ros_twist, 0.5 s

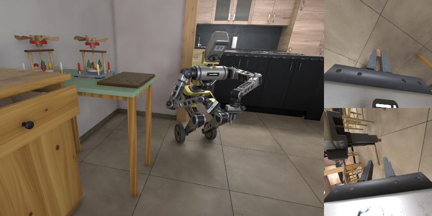R 400 -36 513, 58 64 -51, -10 -56 -82, 30. L 479 -20 500, 0 -1 -100, -17 -98 1, 10. Base. Camera 1471 -818 1032, -90 25 -36, 25 97 4

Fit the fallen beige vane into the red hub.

right_twist: {linear: {x: -0.059, y: -0.148, z: -0.038}, angular: {x: 0.00, y: 0.00, z: 0.00}}
right_gripper: {position: 0.030}
left_twist: {linear: {x: 0.000, y: 0.000, z: 0.000}, angular: {x: 0.00, y: 0.00, z: 0.00}}
left_gripper: {position: 0.000}
cmd_vel: {linear: {x: 0.000, y: 0.000}, angular: {z: 0.000}}
